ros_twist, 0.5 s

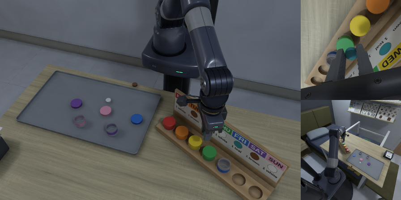R 560 276 132, 0 0 -100, -90 -44 0, 21. Base. Camera 1118 302 871, -63 -24 -74, -34 94 -1

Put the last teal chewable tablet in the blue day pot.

twist: {linear: {x: 0.075, y: 0.137, z: -0.103}, angular: {x: 0.00, y: -0.01, z: 0.18}}
gripper: {position: 0.018}
cmd_vel: {linear: {x: 0.000, y: 0.000}, angular: {z: 0.000}}
